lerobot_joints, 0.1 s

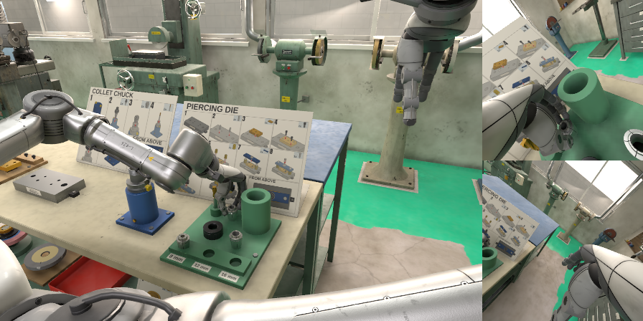R joints 81 92 -35 86 -88 96 -163, 545 -441 1250, 0 0 -100, 100 0 0, 104, tips 9 -10 133, 25 112 135, 7 113 135, -11 113 131. L joints 92 33 -91 107 52 -64 86, 648 -80 901, 0 0 -100, -94 34 0, 28, tips 14 -25 134, 26 -69 135, 7 -68 135, -11 -44 71. Torso joints 625. Base. Camera -2 -413 1400, 81 38 -44, 41 -91 -3
{"right_j1.pos": 80.5, "right_j2.pos": 92.3, "right_j3.pos": -34.7, "right_j4.pos": 85.8, "right_j5.pos": -88.0, "right_j6.pos": 96.2, "right_j7.pos": -163.4, "right_grip.pos": 100, "right_thumb_x.pos": 8.8, "right_thumb_y.pos": -10.0, "right_thumb_z.pos": 133.1, "right_index_x.pos": 24.9, "right_index_y.pos": 112.3, "right_index_z.pos": 134.9, "right_middle_x.pos": 6.5, "right_middle_y.pos": 112.7, "right_middle_z.pos": 135.3, "right_ring_x.pos": -11.4, "right_ring_y.pos": 113.1, "right_ring_z.pos": 131.3, "left_j1.pos": 92.5, "left_j2.pos": 33.4, "left_j3.pos": -91.4, "left_j4.pos": 106.6, "left_j5.pos": 52.4, "left_j6.pos": -63.7, "left_j7.pos": 86.2, "left_grip.pos": 27, "left_thumb_x.pos": 14.3, "left_thumb_y.pos": -24.7, "left_thumb_z.pos": 134.0, "left_index_x.pos": 25.8, "left_index_y.pos": -68.8, "left_index_z.pos": 135.3, "left_middle_x.pos": 6.8, "left_middle_y.pos": -68.4, "left_middle_z.pos": 135.4, "left_ring_x.pos": -10.7, "left_ring_y.pos": -43.7, "left_ring_z.pos": 71.1, "t1.pos": 624.5, "forward.pos": 0.0, "left.pos": 0.0, "turn_left.pos": 0.0}

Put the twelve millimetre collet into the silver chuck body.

{"right_j1.pos": 80.5, "right_j2.pos": 92.3, "right_j3.pos": -34.7, "right_j4.pos": 85.9, "right_j5.pos": -88.0, "right_j6.pos": 96.2, "right_j7.pos": -163.4, "right_grip.pos": 100, "right_thumb_x.pos": 8.8, "right_thumb_y.pos": -9.9, "right_thumb_z.pos": 133.1, "right_index_x.pos": 24.9, "right_index_y.pos": 112.2, "right_index_z.pos": 134.9, "right_middle_x.pos": 6.5, "right_middle_y.pos": 112.7, "right_middle_z.pos": 135.4, "right_ring_x.pos": -11.4, "right_ring_y.pos": 113.0, "right_ring_z.pos": 131.4, "left_j1.pos": 92.5, "left_j2.pos": 33.4, "left_j3.pos": -91.4, "left_j4.pos": 106.6, "left_j5.pos": 52.4, "left_j6.pos": -63.7, "left_j7.pos": 86.2, "left_grip.pos": 26, "left_thumb_x.pos": 14.6, "left_thumb_y.pos": -24.3, "left_thumb_z.pos": 133.9, "left_index_x.pos": 25.8, "left_index_y.pos": -63.8, "left_index_z.pos": 135.3, "left_middle_x.pos": 6.8, "left_middle_y.pos": -70.2, "left_middle_z.pos": 135.6, "left_ring_x.pos": -10.7, "left_ring_y.pos": -43.7, "left_ring_z.pos": 71.2, "t1.pos": 624.5, "forward.pos": 0.1, "left.pos": 0.0, "turn_left.pos": 0.0}
